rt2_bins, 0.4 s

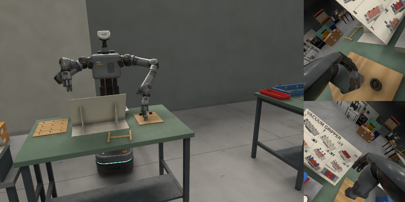R 651 -253 301, 1 0 -100, 99 17 1, 61, tips 17 8 124, 27 85 125, 6 85 125, -13 40 67. L 625 319 46, 1 0 -100, -97 26 -1, 25, tips 17 -27 123, 25 -68 124, 6 -69 124, -13 -40 63. Base. Camera 2417 166 692, -95 12 -29, 13 99 -4

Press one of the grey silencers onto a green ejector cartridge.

0 128 128 128 128 128 128 94 128 128 128 128 128 128 128 128 128 128 128 128 128 128 128 128 128 128 229 128 128 128 128 128 128 128 128 127 128 128 126 128 128 128
